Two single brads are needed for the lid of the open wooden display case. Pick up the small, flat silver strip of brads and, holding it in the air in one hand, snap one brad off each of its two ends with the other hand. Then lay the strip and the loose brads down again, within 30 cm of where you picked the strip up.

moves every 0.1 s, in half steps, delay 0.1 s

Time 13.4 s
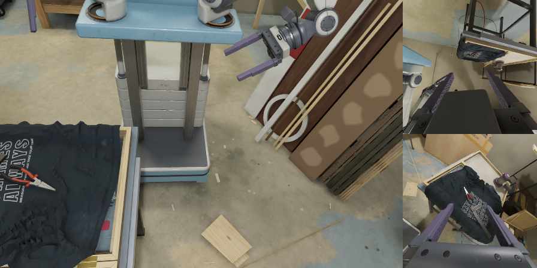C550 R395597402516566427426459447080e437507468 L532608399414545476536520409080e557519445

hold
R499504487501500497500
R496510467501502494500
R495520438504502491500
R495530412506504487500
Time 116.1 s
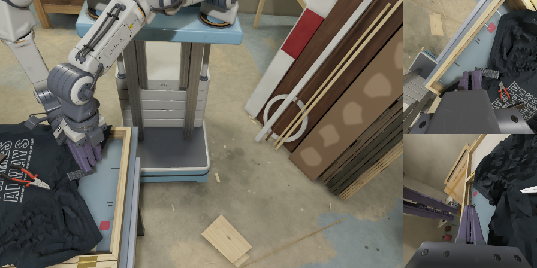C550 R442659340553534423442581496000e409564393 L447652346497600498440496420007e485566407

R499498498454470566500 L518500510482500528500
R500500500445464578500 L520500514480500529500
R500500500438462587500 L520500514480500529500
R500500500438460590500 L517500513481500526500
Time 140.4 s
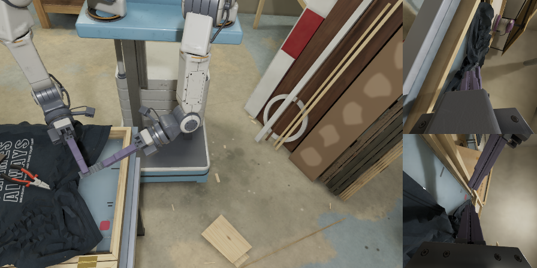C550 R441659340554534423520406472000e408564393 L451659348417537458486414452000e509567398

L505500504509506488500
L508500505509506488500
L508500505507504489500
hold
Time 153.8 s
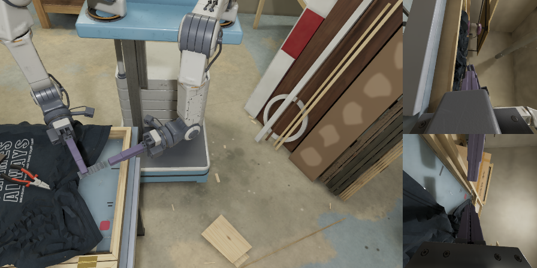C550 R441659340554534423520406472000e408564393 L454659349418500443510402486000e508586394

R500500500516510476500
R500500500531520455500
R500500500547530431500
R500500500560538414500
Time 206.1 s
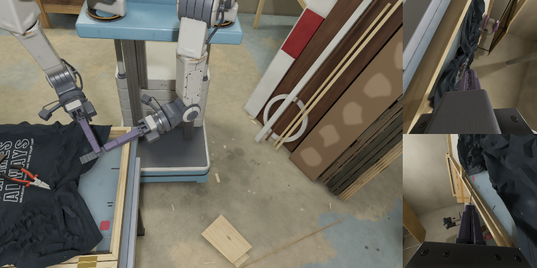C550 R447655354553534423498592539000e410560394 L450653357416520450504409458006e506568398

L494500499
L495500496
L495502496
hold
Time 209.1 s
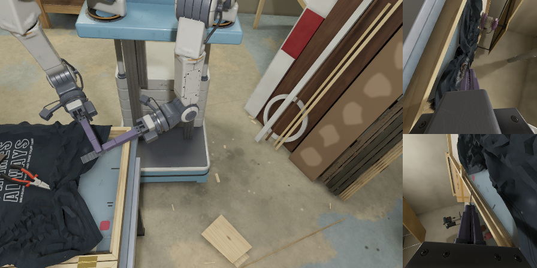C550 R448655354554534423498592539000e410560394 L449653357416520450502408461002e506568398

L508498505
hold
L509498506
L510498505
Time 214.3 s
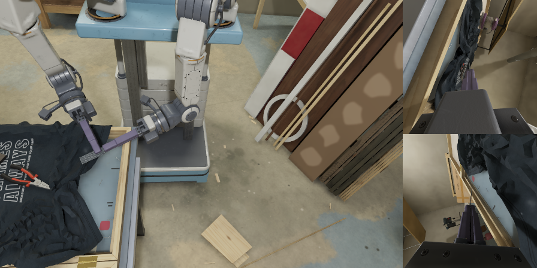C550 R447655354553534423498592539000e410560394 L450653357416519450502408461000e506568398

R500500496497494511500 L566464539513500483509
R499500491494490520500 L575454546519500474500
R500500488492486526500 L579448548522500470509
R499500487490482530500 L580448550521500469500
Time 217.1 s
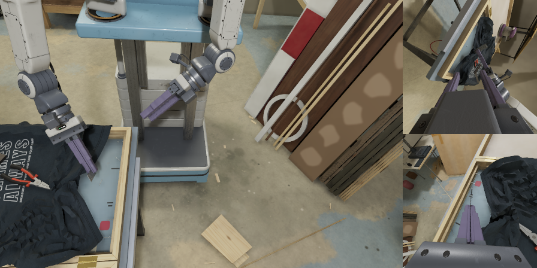C550 R446658340547573451413528459000e421544400 L477637373428555458475422442050e524531417

R498506489494470529500
R500506488494470529500
R500506488496470528500
R498506489495470526500
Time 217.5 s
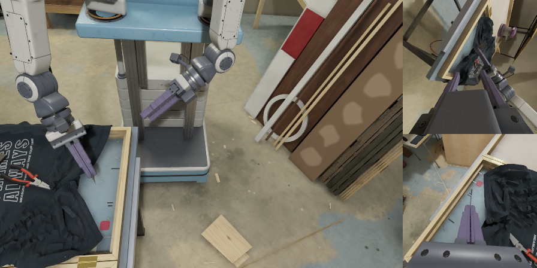C550 R446659338543579456419512443000e423544399 L477637373428555458475422442050e524531417

R498506489495470526500
R499508491497470525500
R498508489498470527500
R499508491500468526500
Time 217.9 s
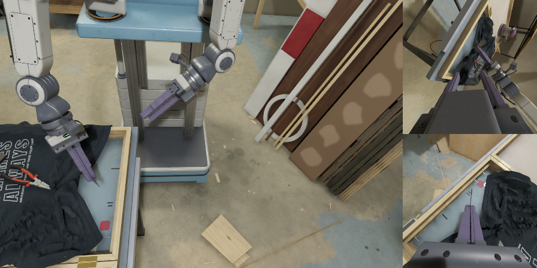C550 R445661337537584461430498429000e426544399 L477637373428555458475422442050e524531417

R498506489498468527500
R498506489500468526500
R499508491500468526500
R499508491501468525500
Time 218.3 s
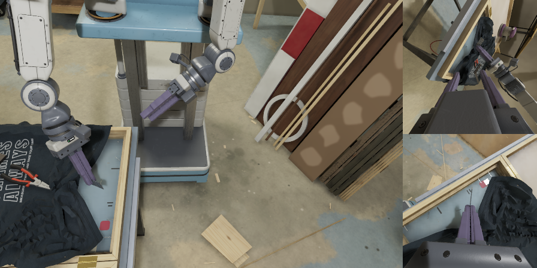C550 R445662335530589467445488417000e429545398 L477637373428555458475422442050e524531417

R499508491501468525500
R498508489501468525500
R499508491502468527500
R498508489502468527500
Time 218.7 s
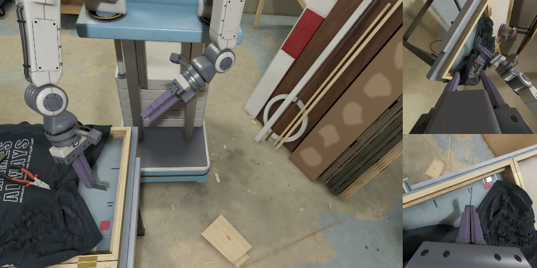C550 R445663333522594473464482408000e432547397 L477637373428555458475422442050e524531417

R499508491504466526500
R498510489505466527500
R498512489505464527500
R498514489505468527500
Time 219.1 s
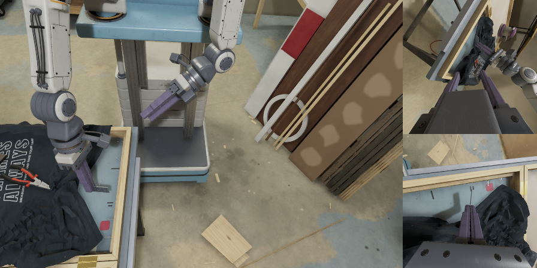C550 R445665331512597478486480403000e436549395 L477637373428555458475422442050e524531417

R498516492505472523500
R499516494503480517500
R498518497
R499518498500494504500
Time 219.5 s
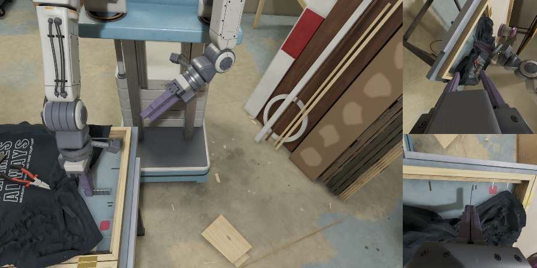C550 R445667330502598482505482402000e439553393 L477637373428555458475422442050e524531417

R500518500
hold
hold
hold
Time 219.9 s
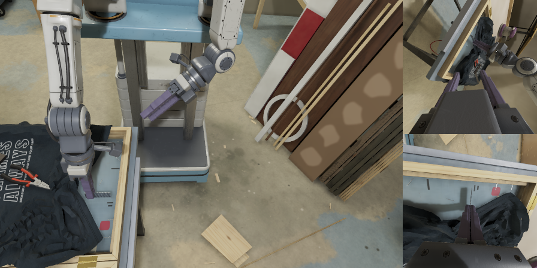C550 R445670330501598483508483402000e440555392 L477637373428555458475422442050e524531417

R500500500
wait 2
R503502501502500499500
R505506504
R506508506
R507508507499500498510
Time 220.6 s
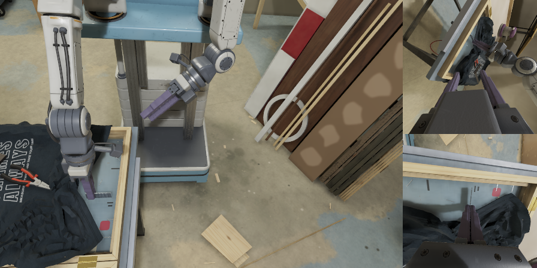C550 R445671330501599483508483402000e440556392 L477637373428555458475422442050e524531417

R504504507499500498507
R502502508500500500506
hold
R500498507500500500506
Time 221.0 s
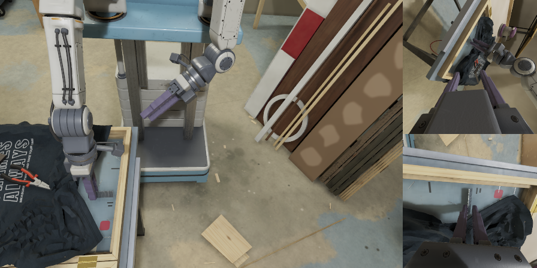C550 R446672331501599483508483402010e440556392 L477637373428555458475422442050e524531417

R500498507
R498498508500500500506
R498498508
R498498508
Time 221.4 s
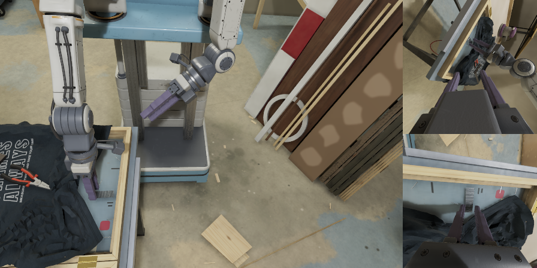C550 R446672332501599483508483402022e440555393 L477637373428555458475422442050e524531417

hold
R500500504
hold
hold
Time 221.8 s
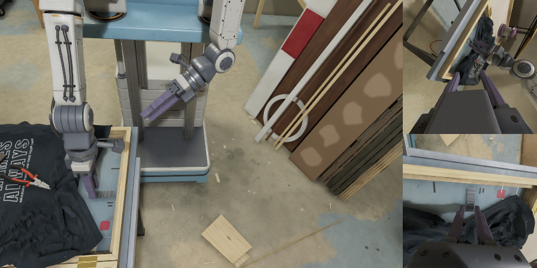C550 R446672333501599483508483402022e440554393 L477637373428555458475422442050e524531417

hold
R501498502500496500500
R499496503500490500500
R499492503500486500500
R500492504500484500500
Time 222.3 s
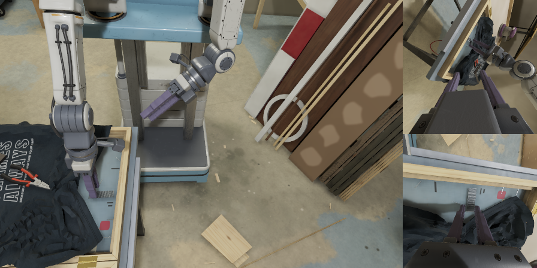C550 R446671334502599483511483402022e440554393 L477637373428555458475422442050e524531417

R500494504500482500500
R501496506503480501497
R501496506503476501500
R502498508504470502500
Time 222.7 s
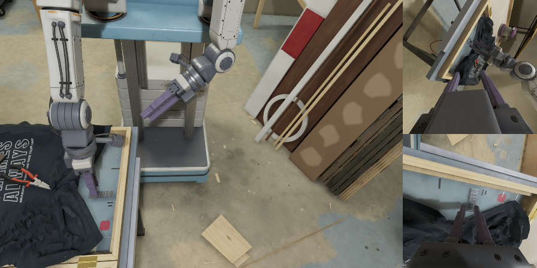C550 R446670335504599484522484404019e440553394 L477637373428555458475422442050e524531417

R502498508502464503500
R502500511505458504500
R503500512505454504500
R503502512505454504500
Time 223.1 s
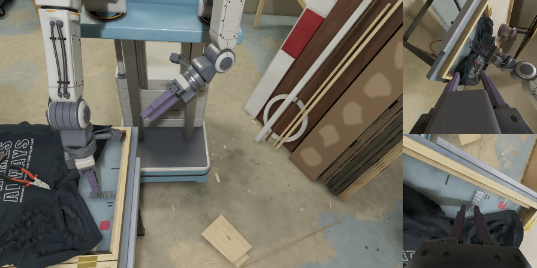C550 R446670336505599487543486411019e439553394 L477637373428555458475422442050e524531417

R503502512505456504500
R502502511505460504500
R501502509503464505500
R501502509503466505497
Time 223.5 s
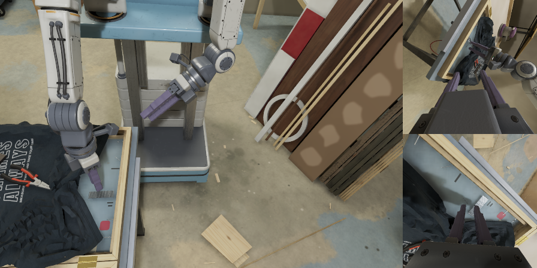C550 R447670338505599491564490424019e439553393 L477637373428555458475422442050e524531417

R504502510505466504500
R504502510505466504500
R502502508505466504500
R501502509502466503500
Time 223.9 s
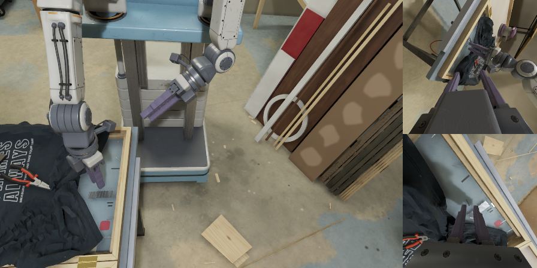C550 R447671340504600494579493438016e440554393 L477637373428555458475422442050e524531417

R501502509502466503500
R501502509504466502500
R501502509505466504500
R501502509505466504497
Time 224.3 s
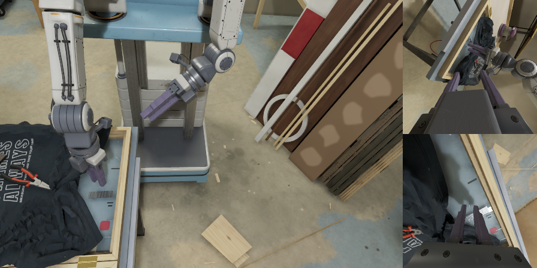C550 R447671341503600497589496456016e440554393 L477637373428555458475422442050e524531417

R501502509503468505500
R501500509502470503500
R500500507504474502500
R500500504504480502500
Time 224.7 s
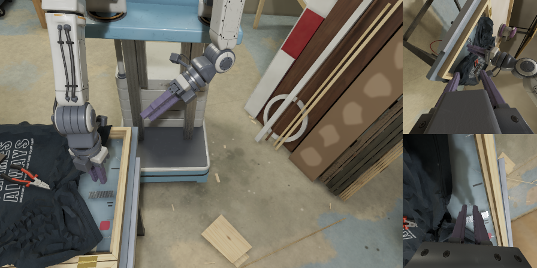C550 R447671342501600499596499473013e441554393 L477637373428555458475422442050e524531417

hold
hold
hold
R501504502500500500497
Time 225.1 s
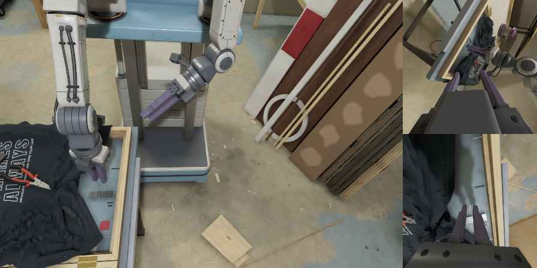C550 R447672343500600501598500480013e442555393 L477637373428555458475422442050e524531417

R501510502
R501512502
R501512502499500498497
R500508500
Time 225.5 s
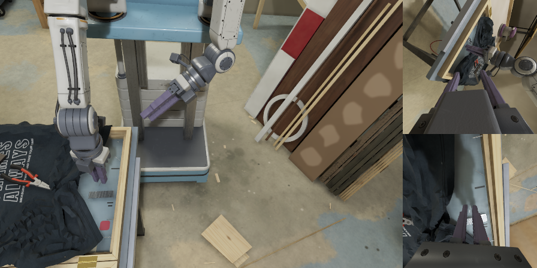C550 R447673343500600501598500480005e442556392 L477637373428555458475422442050e524531417

R500508500
hold
hold
R500502500500500500497
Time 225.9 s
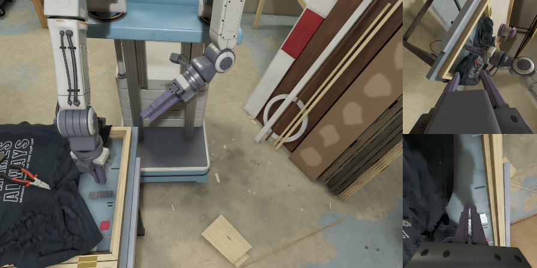C550 R448674343501600500598499480005e442556392 L477637373428555458475422442050e524531417

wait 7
R498500501
R498498501
R498494501
R501488502
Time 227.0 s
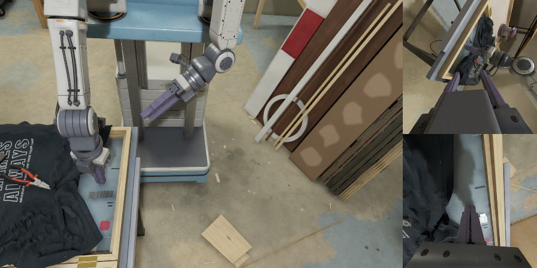C550 R447674343501600500598499480001e442556392 L477637373428555458475422442050e524531417

R499486503500498500500
R498484504500494500500
hold
hold
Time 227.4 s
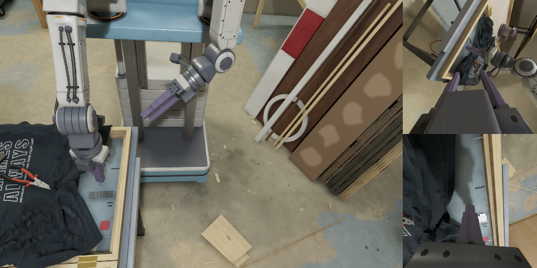C550 R447672343501600500598499481000e441554393 L477637373428555458475422442050e524531417

R500498500
R500500500
R500500504500494500500
R501498509500486500507
R502496518500474500500
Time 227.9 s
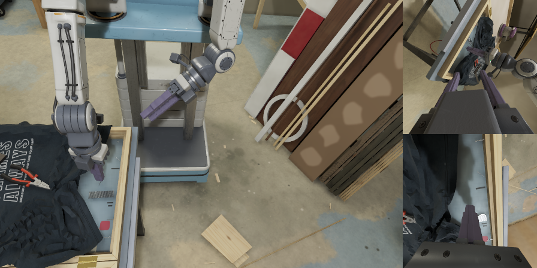C550 R447671344501600500599499483000e441554393 L477637373428555458475422442050e524531417

R503496524500464500505
R503496528498458501500
R504496530498456501503
R505496532500454500500
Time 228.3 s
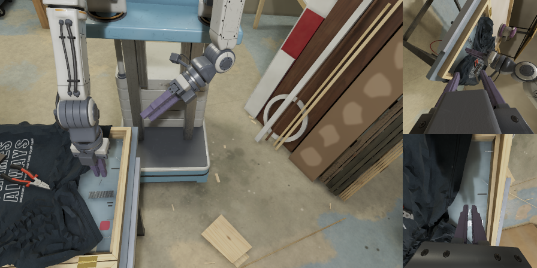C550 R447671347501600500600499501007e442551395 L477637373428555458475422442050e524531417

R505496532500454500500
R505498532500454500500
R507500531500454500500
R507500531500452500500
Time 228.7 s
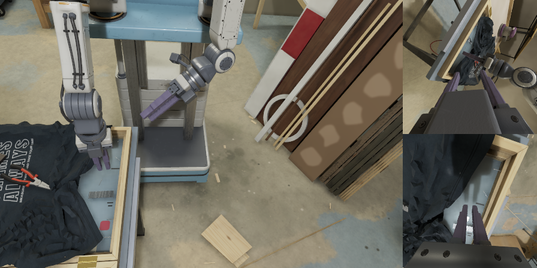C550 R448670353500600500596500528010e442548397 L477637373428555458475422442050e524531417

R510502531500452500500
R510504531500452500500
R510504531500454500500
R510506531500454500500
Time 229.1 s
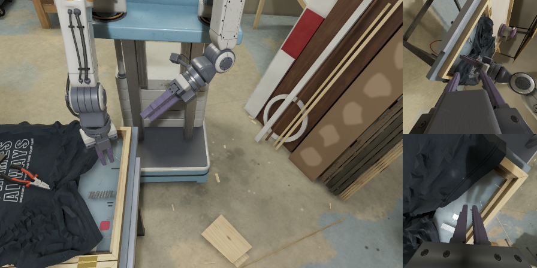C550 R450670358500600500584500554010e444545398 L477637373428555458475422442050e524531417

R510506531500456500500
R510506527500460500500
R508504521500468500500
R506502513500480500500
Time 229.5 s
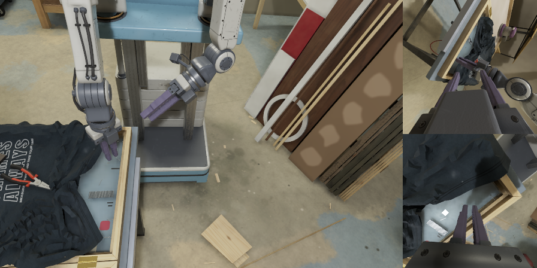C550 R451672363500600500567500574010e445544399 L477637373428555458475422442050e524531417

hold
hold
hold
R502504499500500500497
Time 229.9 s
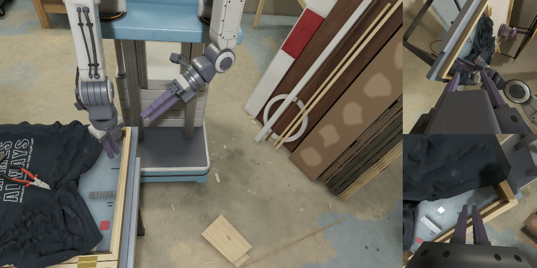C550 R452672365500600500560500580010e446544400 L477637373428555458475422442050e524531417

R505508497
R505510497
R503510498
R502508499
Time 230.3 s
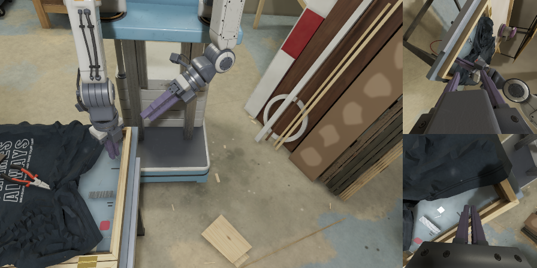C550 R453673364500600500560500580005e446545399 L477637373428555458475422442050e524531417

R500508500
hold
hold
R500502500500500500497
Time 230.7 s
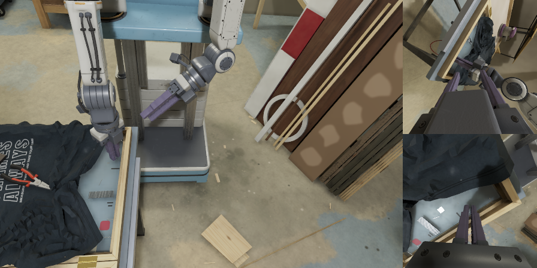C550 R453674364500600500560500580005e446546398 L477637373428555458475422442050e524531417

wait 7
R500500500
hold
R500498500
R498496501
R498494501
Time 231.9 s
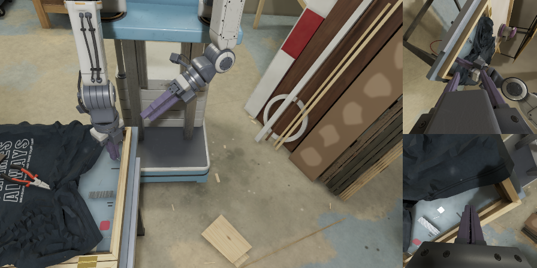C550 R453674364500600500560500580001e446546398 L477637373428555458475422442050e524531417

R497494502
hold
R498496501
hold
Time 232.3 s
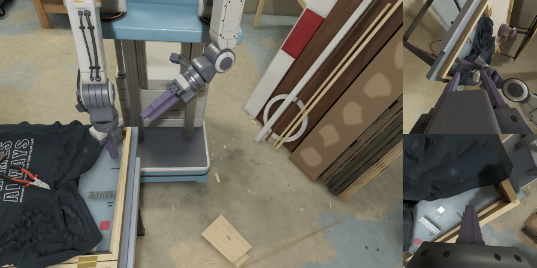C550 R452673364500600500560500580000e446545399 L477637373428555458475422442050e524531417

R500498500500500500508
R497488499
R493474500500500500513
R483452496498500501500
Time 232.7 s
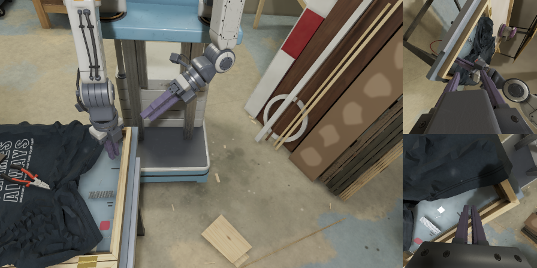C550 R452672364500600500560500580006e446544399 L477637373428555458475422442050e524531417

R474434492496500500517
R460422485488500500500
R449418475483500499516
R442418467478500499500
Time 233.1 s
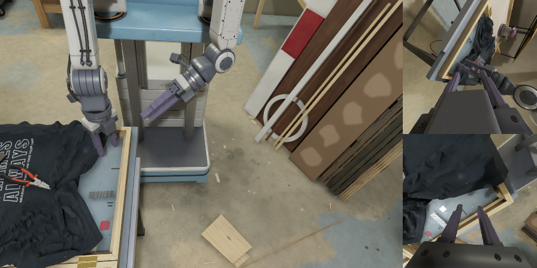C550 R448663363500600497560502580036e443537404 L477637373428555458475422442050e524531417

R440422464476500499508
R448436469478500499500
R459450476483500499500
R476470484490500499500
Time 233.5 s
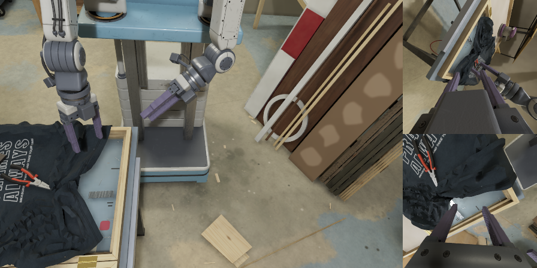C550 R439649357501599484560512579060e436528412 L477637373428555458475422442050e524531417

R488484491
hold
hold
hold
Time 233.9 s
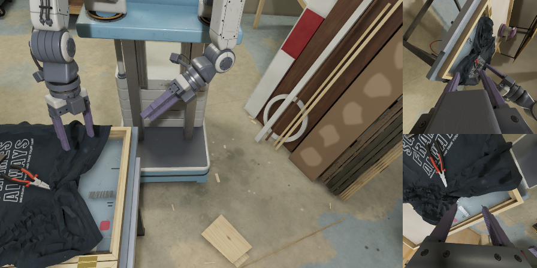C550 R436646355502598479560515578060e434526415 L477637373428555458475422442050e524531417

hold
hold
hold
hold
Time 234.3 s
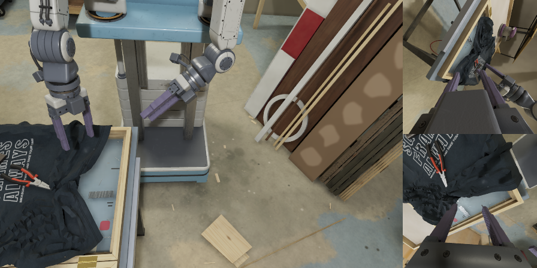C550 R436646355502598479560515578060e434526415 L477637373428555458475422442050e524531417

hold
hold
